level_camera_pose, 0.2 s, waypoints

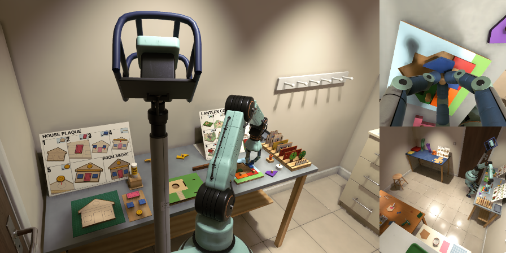R 397 825 1153, 0 100 0, 31 0 -95, 7, tips 0 -12 145, 10 6 145, -9 5 145. Base. Camera 893, 3 47 88, 100 -6 0
R599706538500600500531500405007t500500500i500500500m500500500 B500500500

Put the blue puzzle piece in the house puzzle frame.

R599707538500600500526500403000t500508496i489494493m511494493
